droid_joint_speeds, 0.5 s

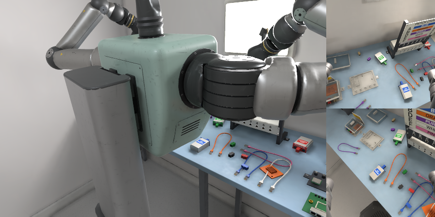R joints 86 50 -57 135 -66 4 -140, 444 -10 435, 27 71 -65, 81 -53 -24, 126, tips 0 -76 145, 23 103 129, 0 74 147, -23 103 129. L joints 98 117 -45 134 -71 27 -159, 380 434 542, 79 -24 -57, -27 -96 3, 126, tips 0 76 145, 23 -101 130, 0 -74 147, -23 -101 130. Torso joints 842. Base. Camera -262 -480 660, 52 76 -40, 80 -59 -9

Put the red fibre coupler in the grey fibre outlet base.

[-0.03, -0.01, -0.02, 0.01, 0.00, -0.07, 0.17, 0.00, 0.000, 0.007, 0.000, 0.000, 0.000, 0.000, 0.000, -0.007, 0.000, 0.000, 0.000, 0.000, -0.05, 0.09, -0.06, 0.03, 0.11, 0.00, 0.14, 0.00, 0.000, -0.007, 0.000, 0.000, 0.000, 0.000, 0.000, 0.008, 0.000, 0.000, 0.000, 0.000, 0.003, 0.000, 0.000, 0.000]
